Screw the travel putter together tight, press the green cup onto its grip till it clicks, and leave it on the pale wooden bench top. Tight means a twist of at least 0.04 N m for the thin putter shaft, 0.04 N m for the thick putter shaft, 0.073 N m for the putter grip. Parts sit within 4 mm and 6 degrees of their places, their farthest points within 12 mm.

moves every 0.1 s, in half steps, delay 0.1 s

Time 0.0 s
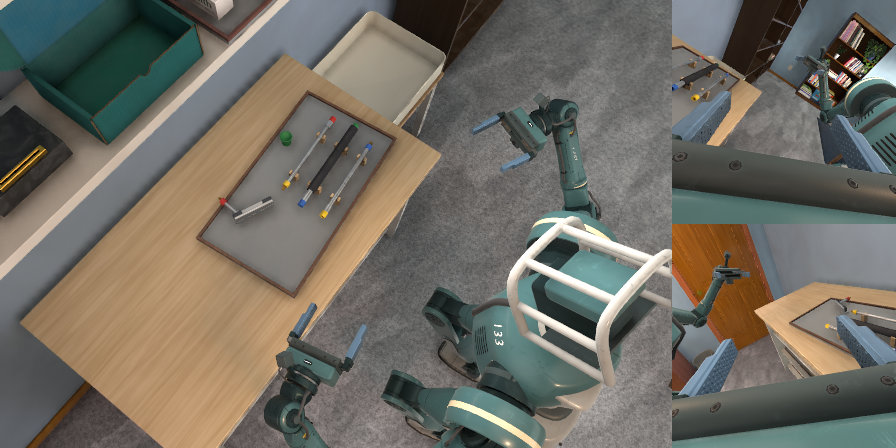C568 R605779415412507453453507588110e680826391 L516772312549507587584468456110e532811219

hold
B503498498
B512491492
B523483484
B532476478
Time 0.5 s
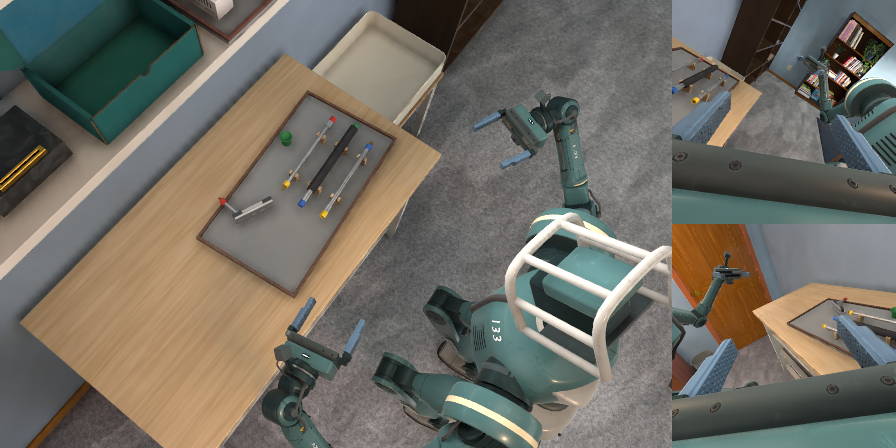C568 R606778418411507455455506589110e680826393 L515772317550506586583468454110e530811222

B538471474
B540469472
B539470473
B534474477
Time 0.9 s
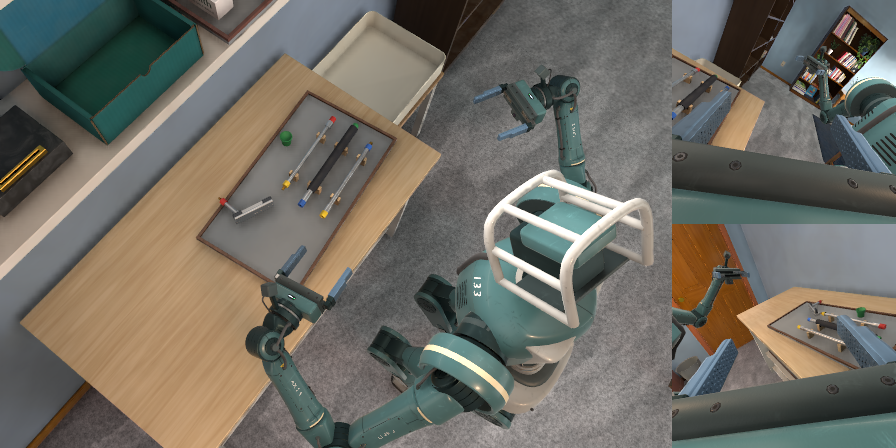C568 R608779440408507462462507592110e680826407 L509772346557507582579468448110e517811248

B526480482
B516488489
hold
hold
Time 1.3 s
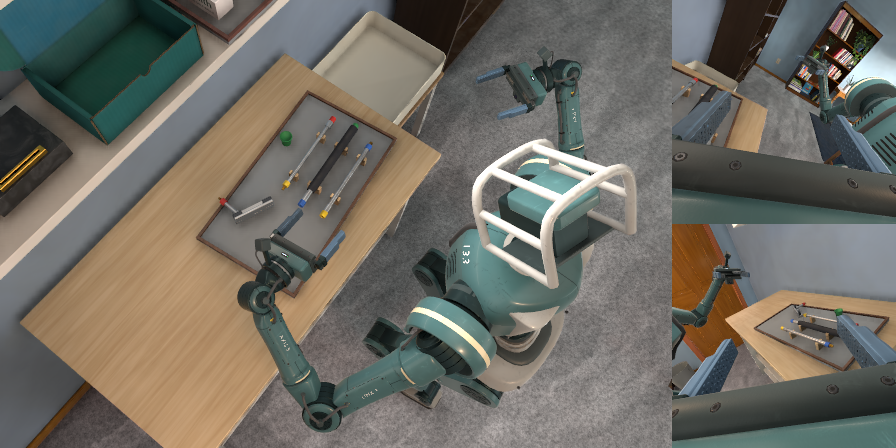C568 R610779453406507466467507594110e680826418 L507772364561507579576468444110e509811269

hold
hold
hold
hold
L499504502496498500460
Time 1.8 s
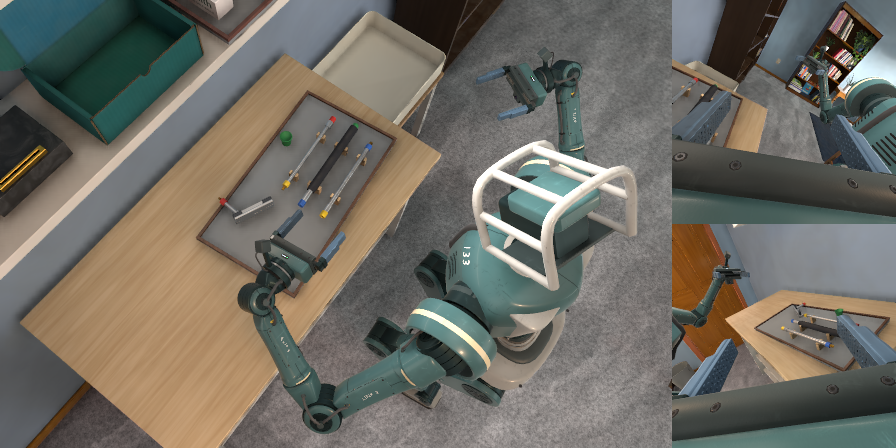C568 R610779452406507466467507594110e680826417 L507772363561507579576468444110e509811268

L496508507487496499460
L494512510478492498460
L489518514470488495460
L485524519461484494460
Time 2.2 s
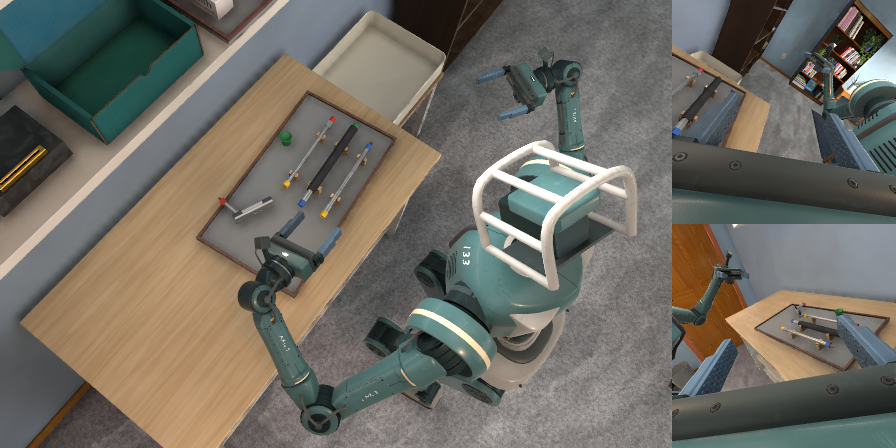C568 R609779452406507466467507594110e680826417 L506774364558514580578462450088e507809267

L483530522457480494460
L482532524457478494460
L480532523457476494500
L479532525458474495500
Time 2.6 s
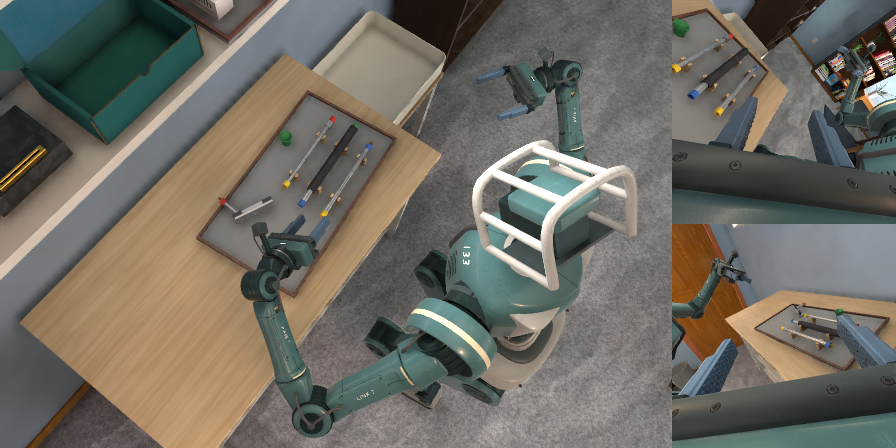C568 R610779452406507466467507594110e680826417 L503780369548537580581446476052e503800267

L480534528458472495500
L479534529460470496500
L476534530462468497500
L476536530463466498500
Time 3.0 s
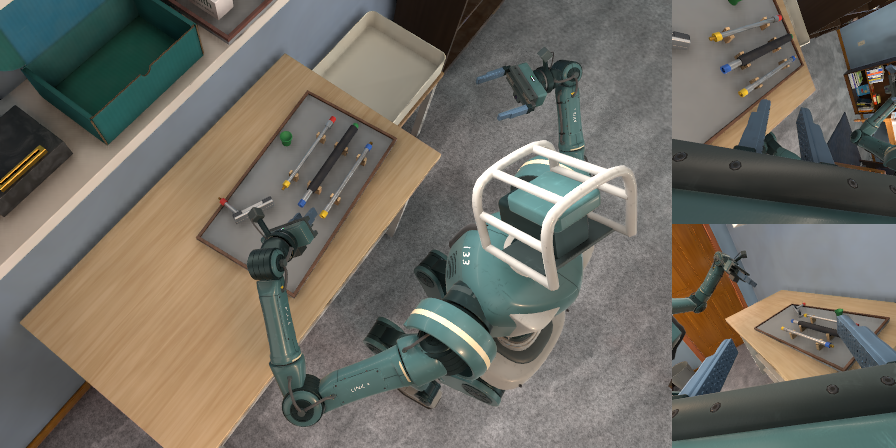C568 R609779452406507466467507594110e680826417 L498788375534560573580441512030e498793273

L478536531465464499500
L479536529467464500500
L477536528467462500500
L476536530468460501500
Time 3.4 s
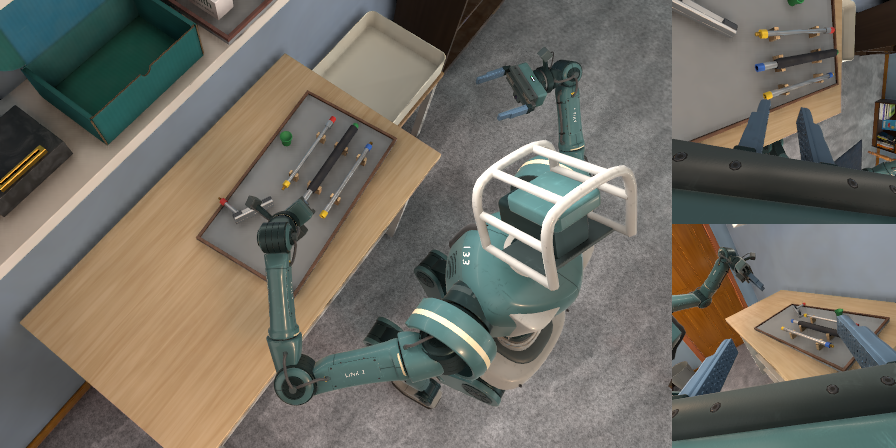C568 R610779452406507466467507594110e680826417 L493796382516578560571448547030e494789283

L476536530472460503500
L474534529473460504500
L474534529474458507500
L477536528475458510500
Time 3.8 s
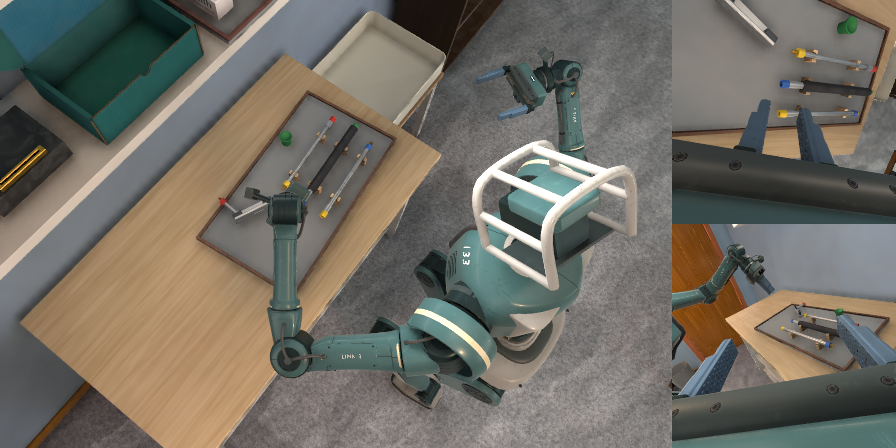C568 R609779452406507466467507594110e680826417 L487804388499590543553464577030e492786296

L477534525477458509500
L475534524481456511500
L477534525481456514500
L477532525482456517500
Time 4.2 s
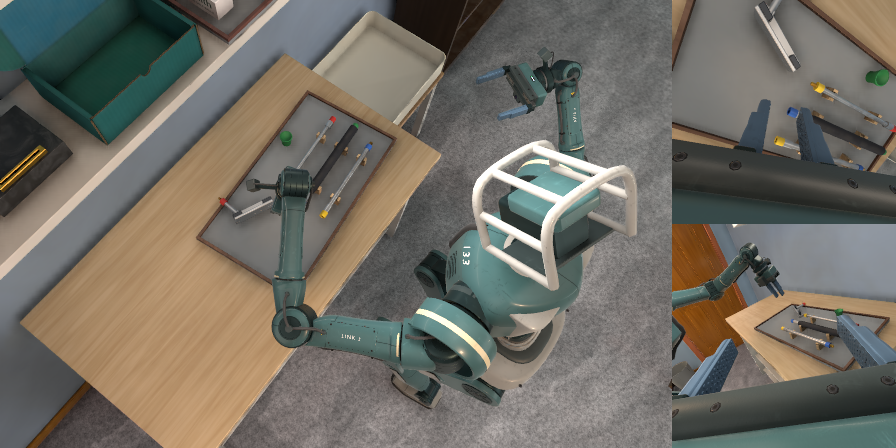C568 R609779452406507466467507594110e680826417 L482812394480595523525482595030e493784310

L476532523484458518500
L475530520484458521500
L476528518486458522500
L479530518488458523500e530492564
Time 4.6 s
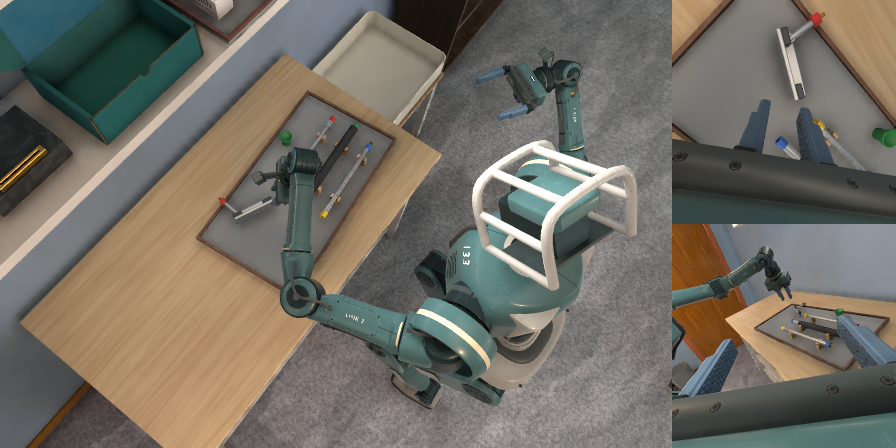C568 R609779452406507466467507594110e680826417 L476819400463593501494497600030e497783325

L479528515489460524500e531484563
L481524511489464524500e535490556
L485520509491470521500e535492549
L488514507495480516500e527492536
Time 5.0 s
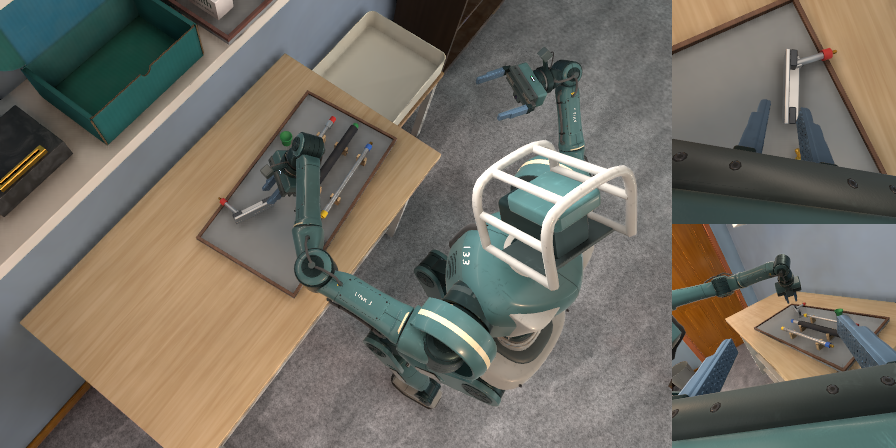C568 R609779452406507466467507594110e680826417 L471825403450584479464502593030e505781339

L492506505498488511500
hold
hold
L500502500500500500500
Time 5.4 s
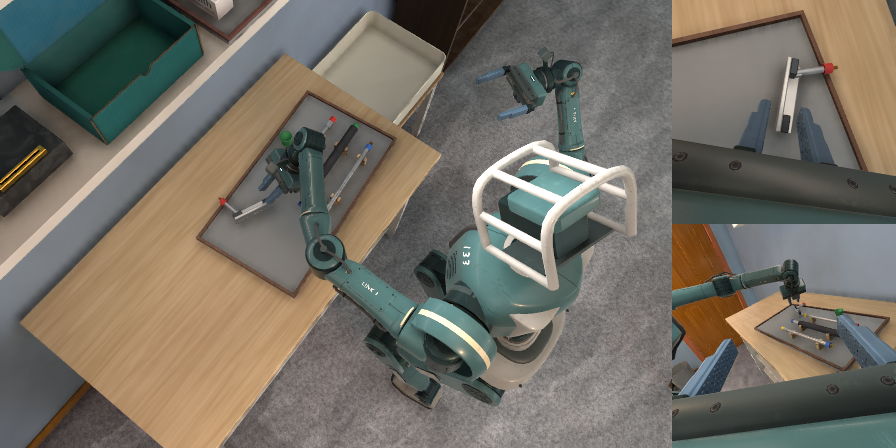C568 R610779452406507466467507594110e680826418 L469827404446579471453500588030e509780345

hold
hold
L497506498
L493512496
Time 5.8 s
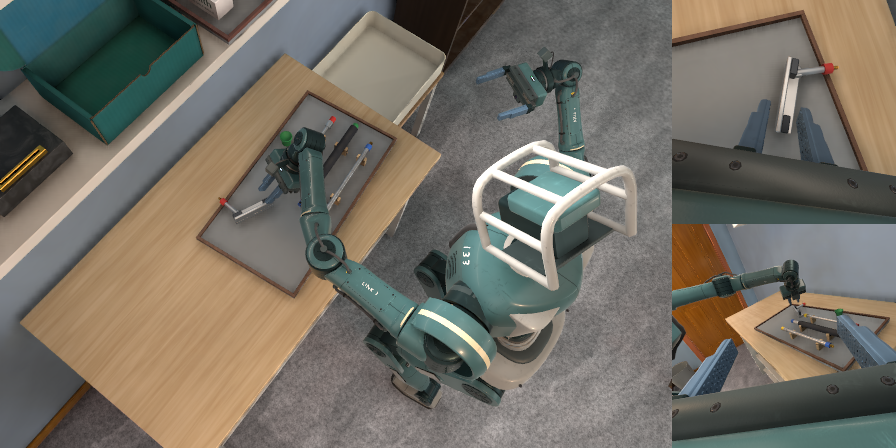C568 R610779452406507466467507594110e680826418 L469827404446579471453500588030e509780345

L485522493500498500500
L479532491500496500500
L479538489
L477540488500498500500
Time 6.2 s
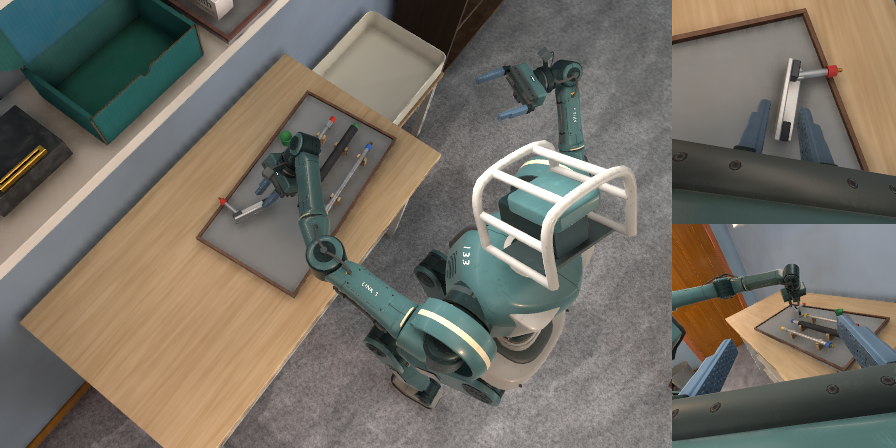C568 R610779452406507466467507594110e680826418 L466832403447579470452501588030e509782345

L477536488
L480530490
L485524490
L487520491
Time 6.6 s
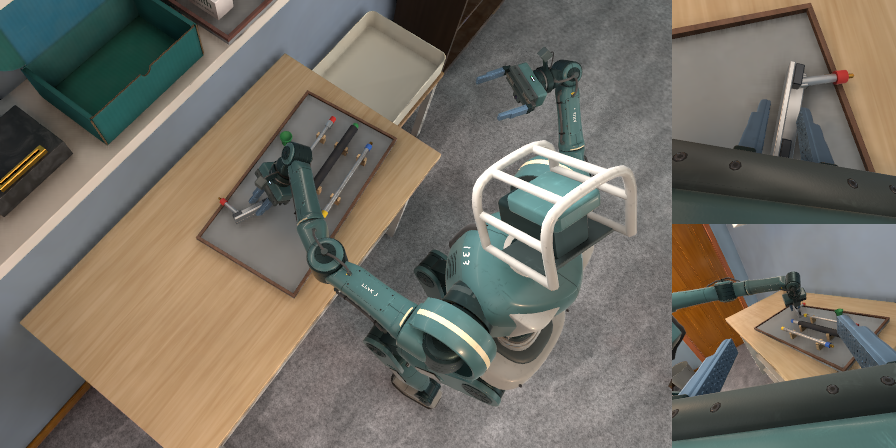C568 R610779452406507466467507594110e680826418 L462840400447579470451501587030e510785345

L491512496
L494506498
L498504499
hold
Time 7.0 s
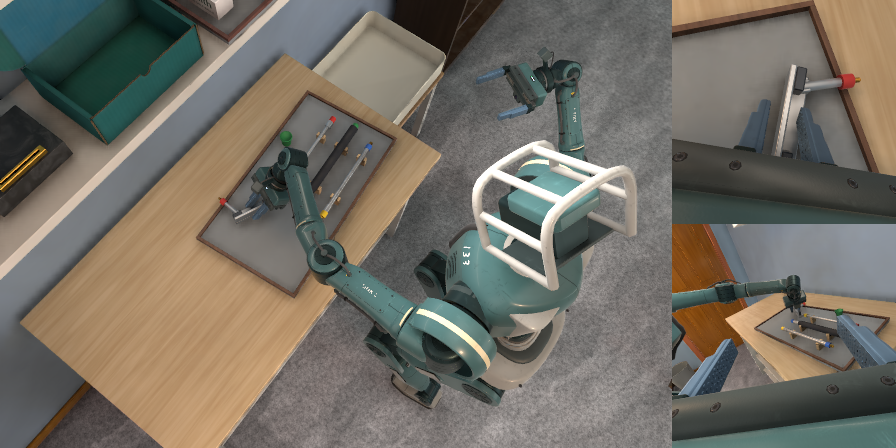C568 R610779452406507466467507594110e680826418 L459843399447579470451501587030e510787345

L500500500
hold
L500498500500500500469
hold
L500500500
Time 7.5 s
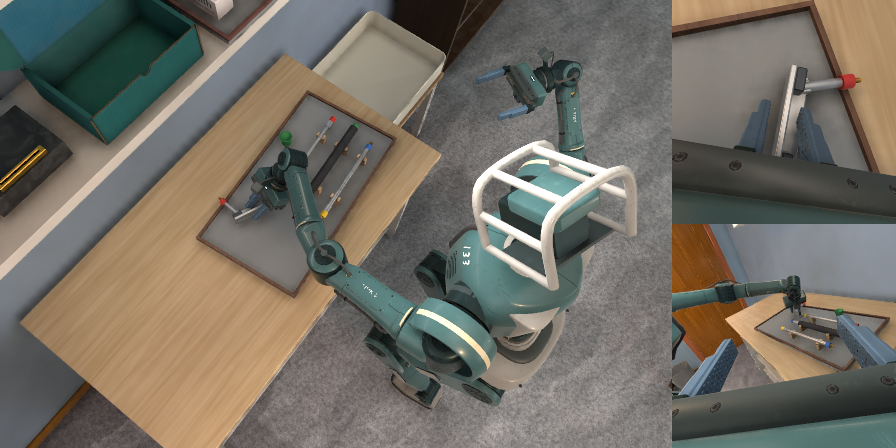C568 R610779452406507466467507594110e680826418 L459843399447579470451501587026e510787344

hold
hold
hold
hold
hold
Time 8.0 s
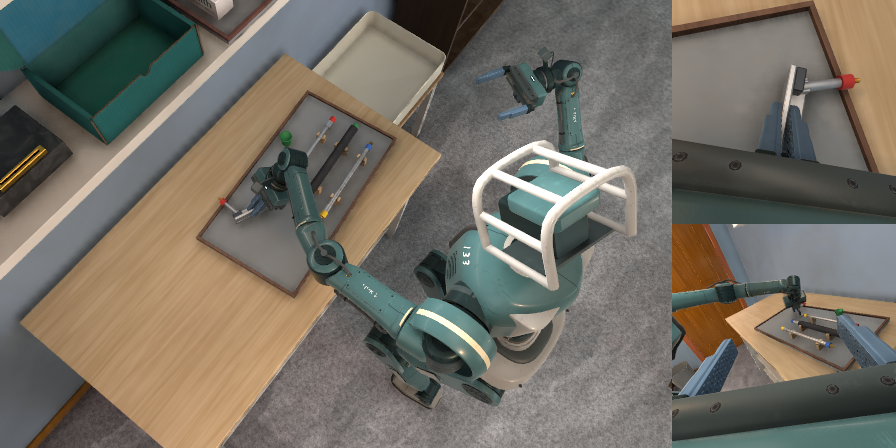C568 R610779452406507466467507594110e680826418 L459843399447579470451500587007e510787344

hold
R493510500502502497460 L500494500
R484522499503506492460 L500486500
R472538496505512489460 L503472499501502498500
R457552496507516485460 L508462495500506496500
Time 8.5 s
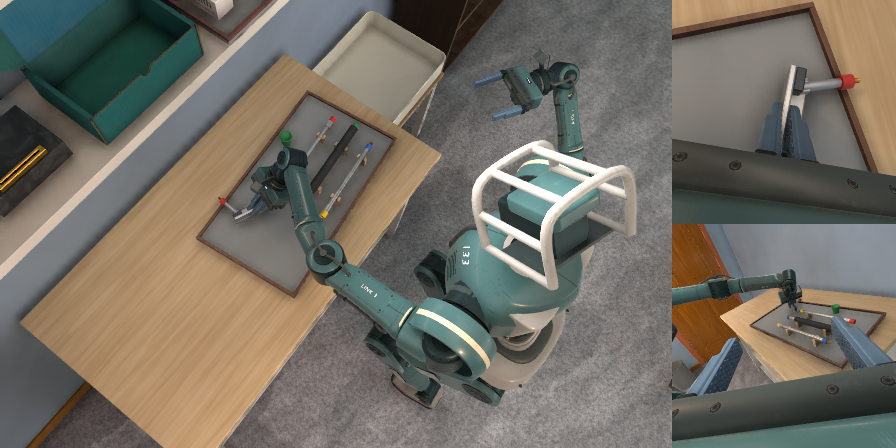C568 R607782452405511469470506595094e680827417 L460842399447579470451501587007e510786344

R444562495509518479460 L514458490502514489500
R432566494511522476460 L524462485504522483500
R424562492513524475460 L535468475504530479500
R420556491513522475464 L545472467505536477500
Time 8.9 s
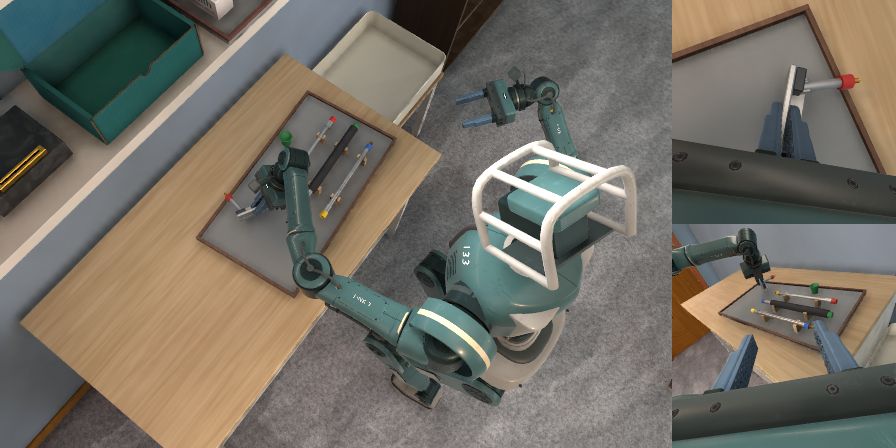C568 R593796451405528485485503599058e681828412 L464834396452585478464504593007e503783335

R418546490518520476500 L553476463506538475500
R418540490523516475500 L559478457507542474500
R418532490530510476500 L565480451509544475500
R423526491533506478500 L566482450511544479500
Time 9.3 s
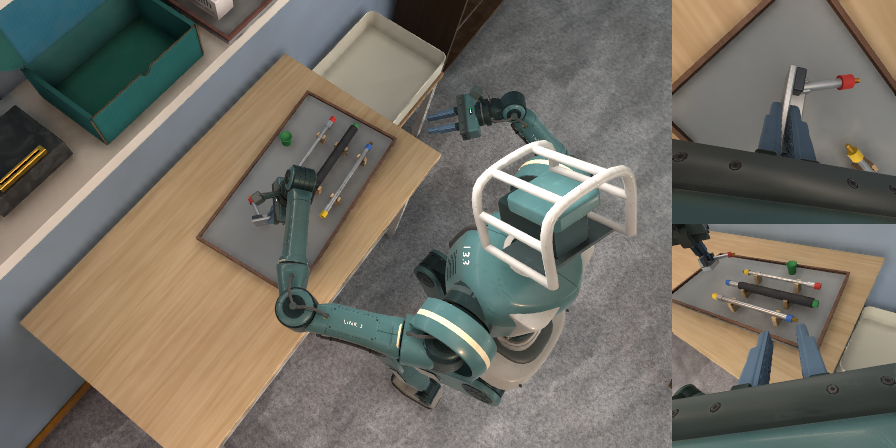C568 R575807448411546503498489599027e681825419 L476829387465594496495503600007e494782316

R430522491533504478500 L567484451512544481500
R433518490532502480500e427488565 L569486449514546483500
R433516493530500479500e408498555 L570486450515546484500
R432514492530500476500e391502547 L570488450517546485500
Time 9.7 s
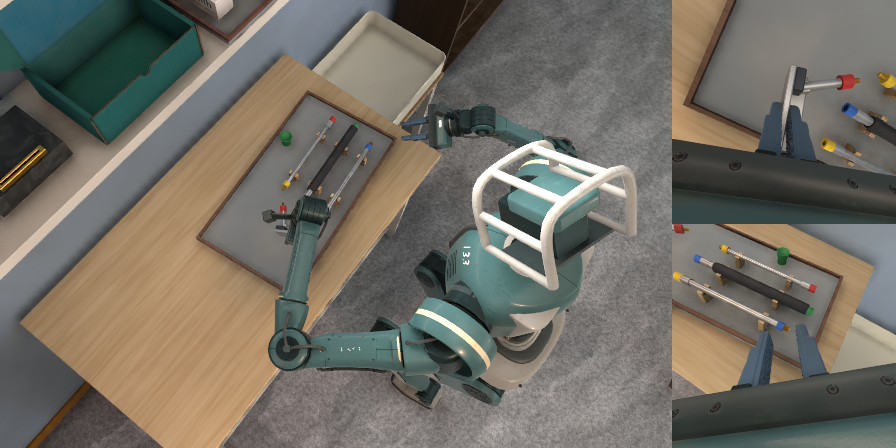C568 R559812446420557518496465594027e669821435 L491826375480597515529491595007e491783296

R427514491532498473500e377502535 L567490451519546486500
R421516490534496469500 L565490451519546489500
R417518489534496465500 L560490455523544491500
R413518487535494463500e363470514 L555492462524544492500
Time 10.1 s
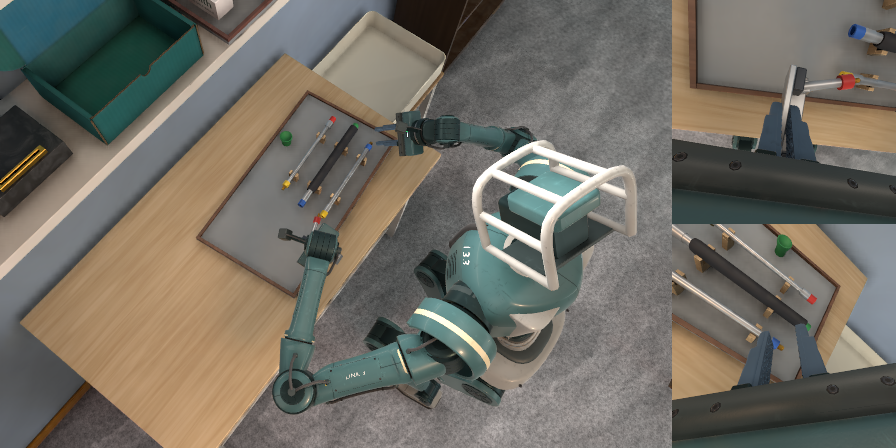C568 R542816445434567533485445582027e642821443 L506824364497595532558475577007e494783275

R412518486535492461500e374444519 L547494468520538494500
R415520488534492458500e379422518 L535494475517530496500
R420522491531492456500e385410509 L522494484514522497500
R423528493528492456500e390410493 L513496491508512498500
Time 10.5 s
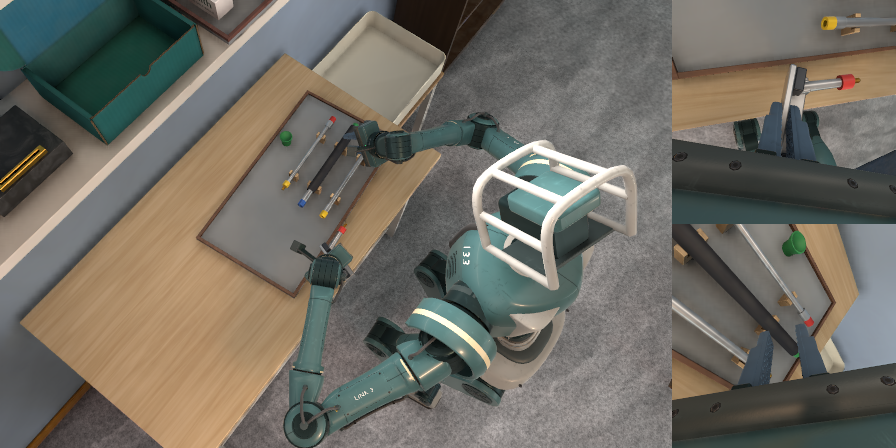C568 R523820443454574549462434565027e613809446 L515823357511589544575463555007e500781259

R428532497525492454500e398418475 L505498496504504498500
R437534498520490454500e404432457
R449530498517492459500e419440453
R461528498513494465500e436452452
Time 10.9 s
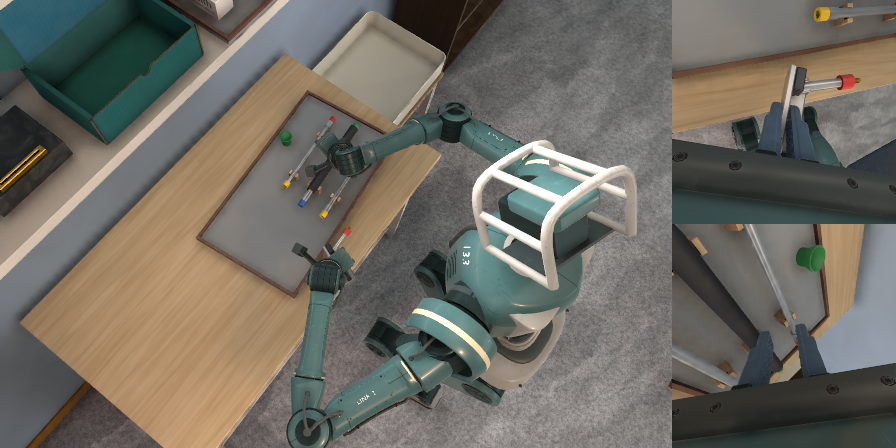C568 R508827443478576561436441550027e590791441 L516823357513588546576461552007e502780256

R474522500508494477500e456468462
R484514499504496486500e474484474
Re490496489
R498502499
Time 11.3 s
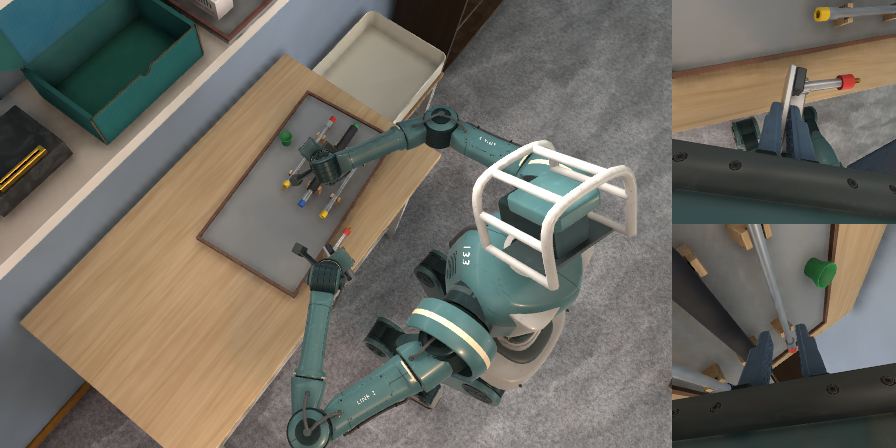C568 R502831443489575566426450544027e579784432 L516823357513588546576461552007e502780256

R500502500500500500500
hold
hold
hold
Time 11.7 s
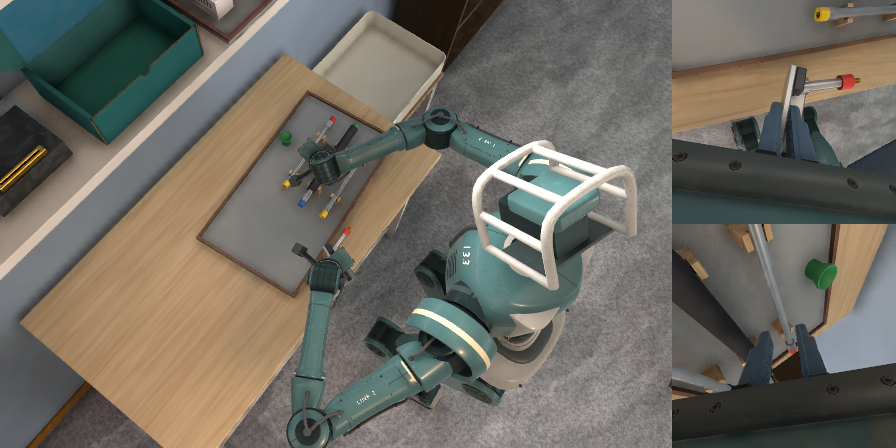C568 R502831443489575566426450544027e578784432 L516823357513588546576461552007e502780256

hold
R500504504
R501510510
R501518517
R499522521498500499500
R498528525
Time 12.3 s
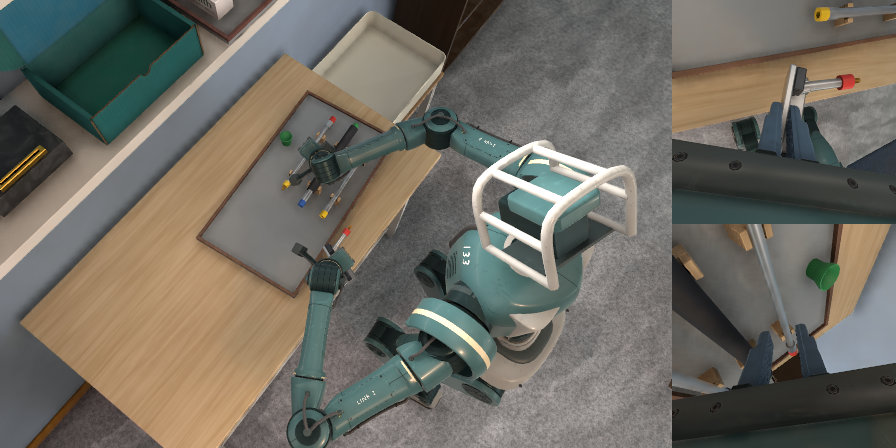C568 R502833445489575566426450544027e579784432 L516823357513588546576461552007e502780256

R497530527
R498528525
R498524522
R498520518
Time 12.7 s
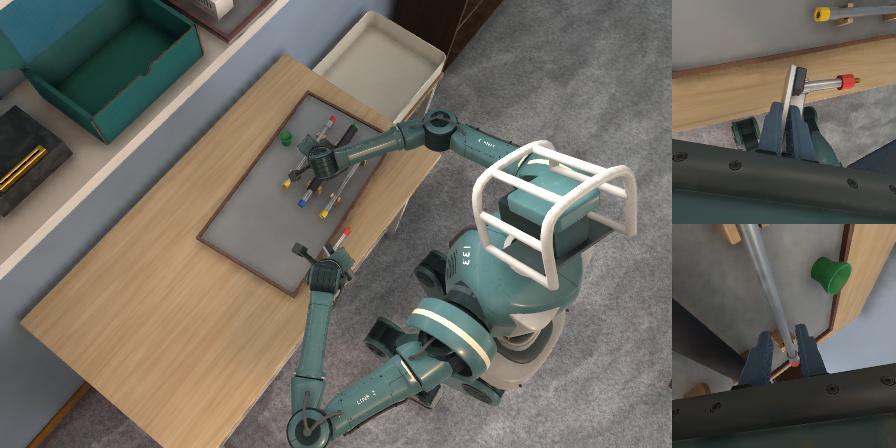C568 R502839451489575565426451545027e579787432 L516823357513588546576461552007e502780256

R497516512
R497512508
R500506504
R501502503
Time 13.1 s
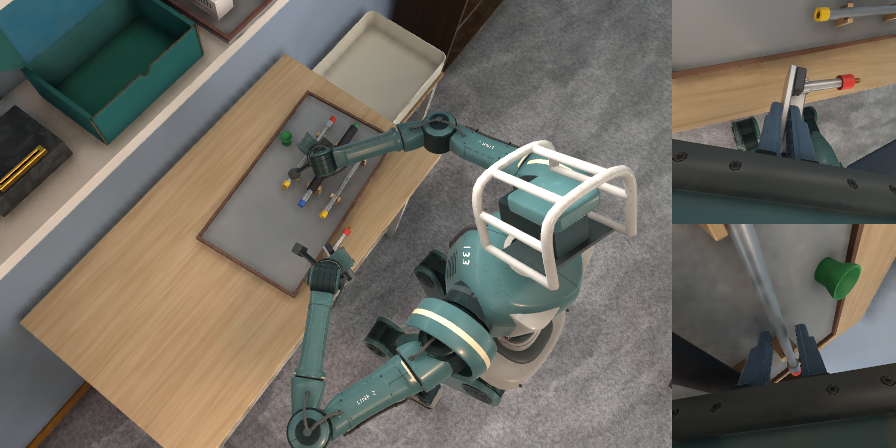C568 R501843454489575565426451545027e579788431 L516823357513588546576461552007e502780256

hold
hold
hold
R500500500500502500474
hold
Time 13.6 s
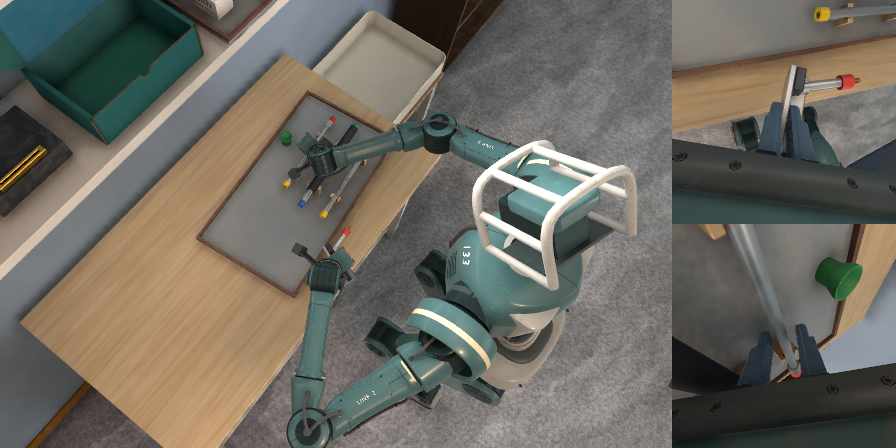C568 R501844454489575565426450545027e579788431 L516823357513588546576461552007e502780256

hold
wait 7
R501498498
hold
hold
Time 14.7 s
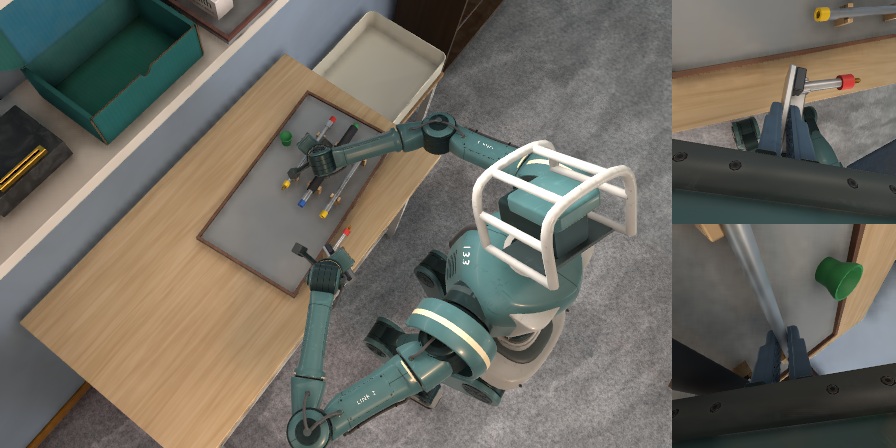C568 R501844454490575565426451546010e579789431 L516823357513588546576461552007e502780256

R501492498
R501484498
R502470497497502505500
R505462496495506508500
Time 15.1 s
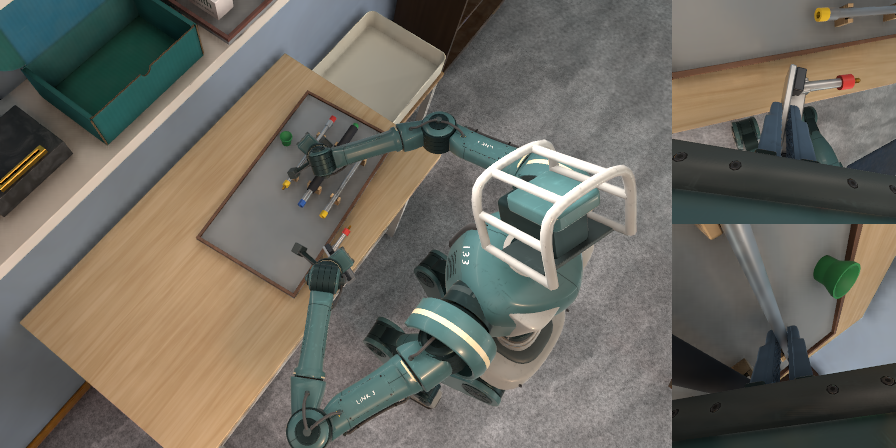C568 R501842454490575565426451545010e579788431 L516823357514588546576461552007e502780256

R509456494493514515500
R512452489489522524500
R515456484485530531500
R519460481483534534500
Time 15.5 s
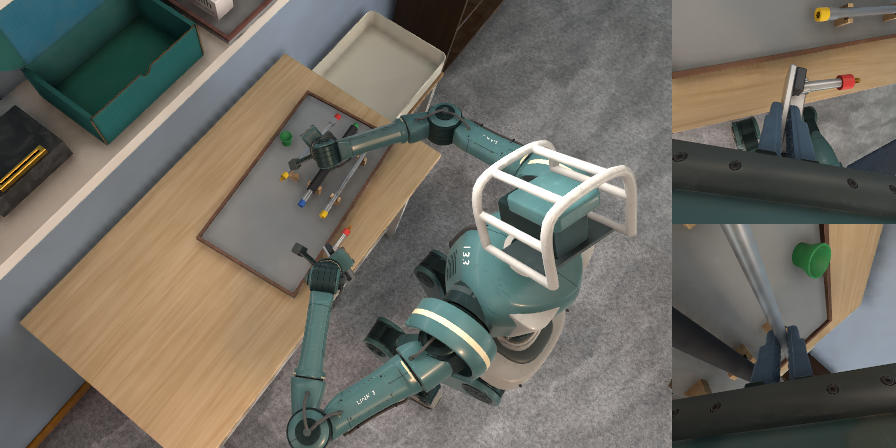C568 R503833452487577562438445556010e582784436 L516823357514588546576461552007e502780256

R523464479480536535500
R526466478477538535500e529494528
R528470478478540534500e526490526
R528470478479540532500
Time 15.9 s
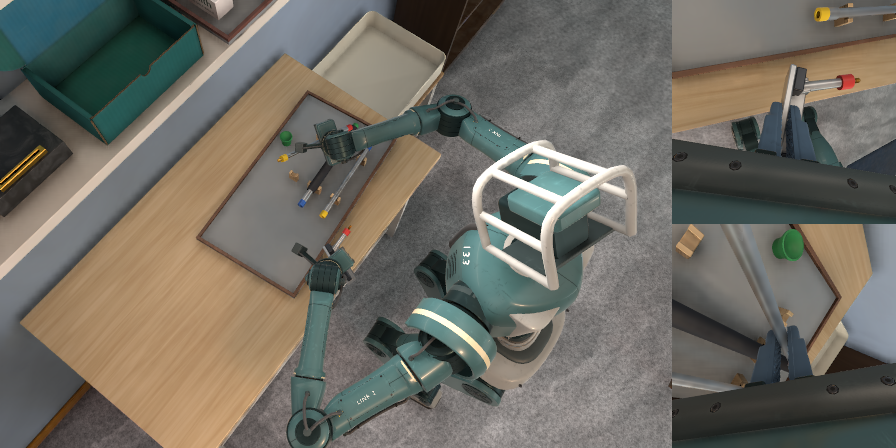C568 R508824448481582554472443577010e588784442 L516823357514588546576461552007e502780256

R530474476478538531500
R531476475476540530500e531500522
R532480476476540530500e528498520
R532480476474540529500e527504517
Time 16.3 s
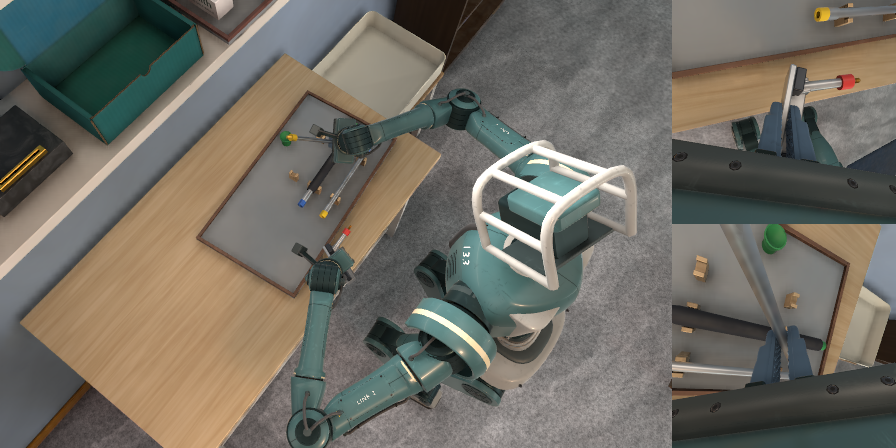C568 R515818442476585546510455589010e594784447 L516823357513588546576461552007e502780256

R533484474474542526500e527500517
R533484474475542524500e524500515
R533486471473542523500e525508513
R533488471470542524500e526502515
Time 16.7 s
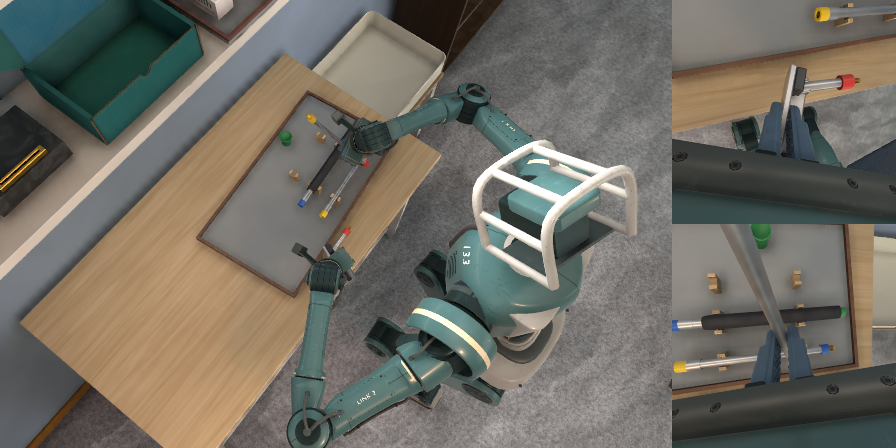C568 R522814436471588538546478586010e600784451 L516823357514588546576461552007e502780256

R534492472472542522500e527504513
R533492471473542520500
R531494470471542519500e522512507
R533496471469544518500e526502512
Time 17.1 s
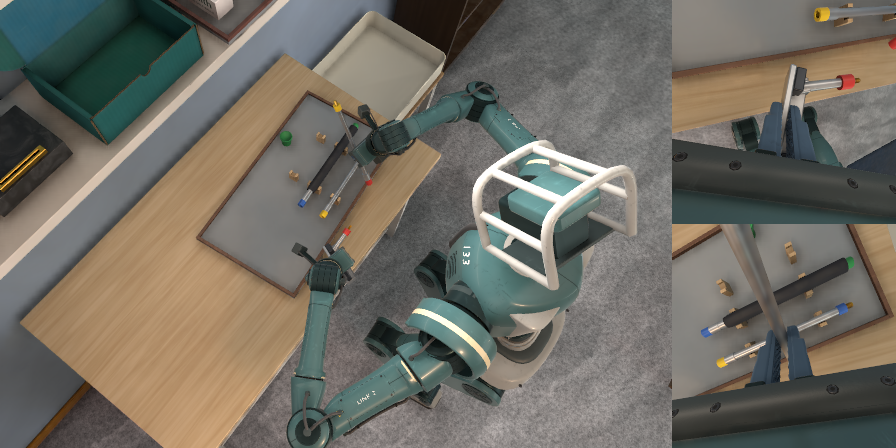C568 R529812430466590529573506569010e606787453 L516823357513588546576461552007e502780256

R531498470469542515500e523508508
R528500468469542515500
R527502470467544514500
R526502471468542513500
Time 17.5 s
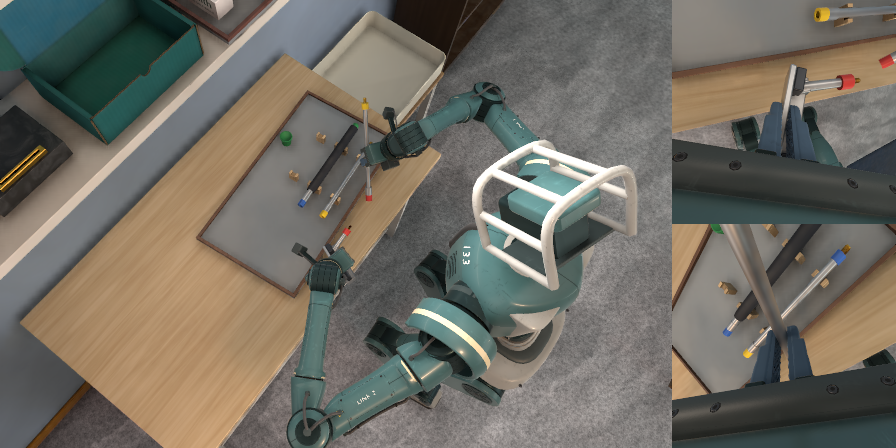C568 R536812423462590519588529537010e611789455 L516823357513588546576461552007e502780256

R523502467467542510500
R522504466467544510500
R519506467466544509500
R516508468466542509500
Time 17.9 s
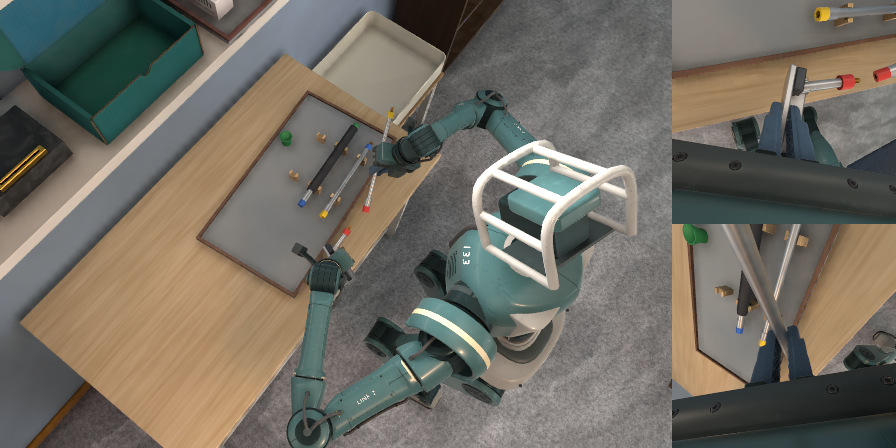C568 R541812416458590510591542498010e614796454 L516823357514588546576461552007e502780256

R511508469470536507500
R505508470473530504500
R498506473482522503500
R495506478489514502500
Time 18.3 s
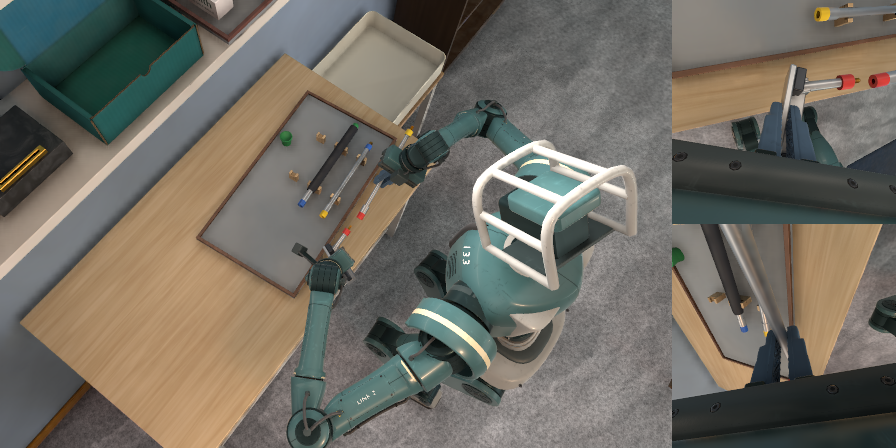C568 R544814409455589501583542463010e616803451 L516823357513588546576461552007e502780256

R495504485494506501500
R495502492
hold
hold
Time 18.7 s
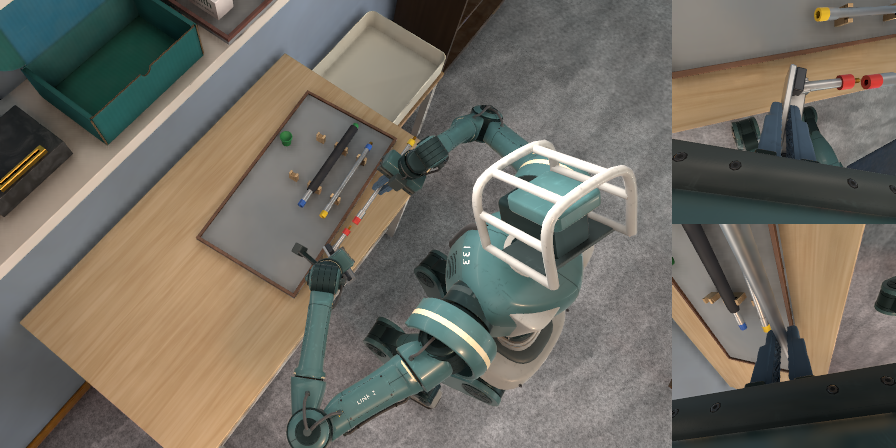C568 R543815405454589499580541455010e614805449 L516823357513588546576461552007e502780256

hold
R498500499
R497500498
R497500498
R497498498
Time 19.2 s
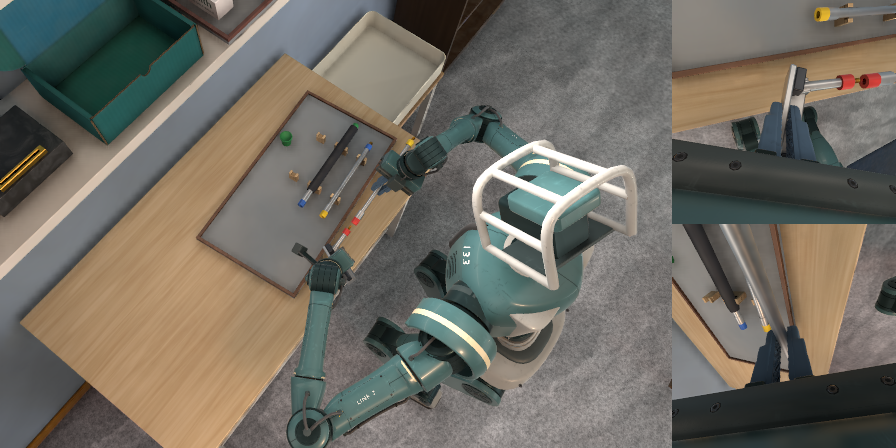C568 R542815405454589499580541455010e614805449 L516823357513588546576461552007e502780256

R496498500
R496500500
hold
hold
